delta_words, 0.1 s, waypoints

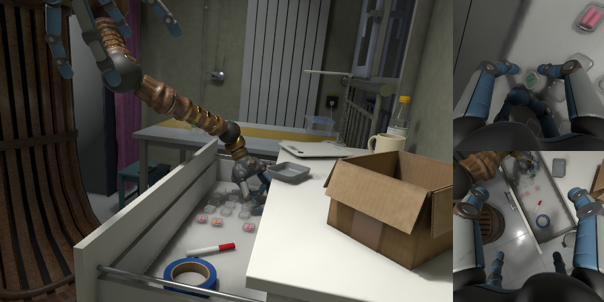R -200 -15 603, 35 83 43, 18 39 -90, 195, tips 0 -110 179, 109 0 179, 0 109 179, -109 0 179. L 165 455 988, 50 81 -32, -54 0 -84, 60, tips 0 39 179, 40 0 179, 0 -40 179, 26 0 113. Camera 1078, 2 26 96, 100 -7 0

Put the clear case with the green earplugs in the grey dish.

R right 0 tipaway 0 L left 1 down 8 tipaway 0 open 1t500500500i501500500m500499500r500500501
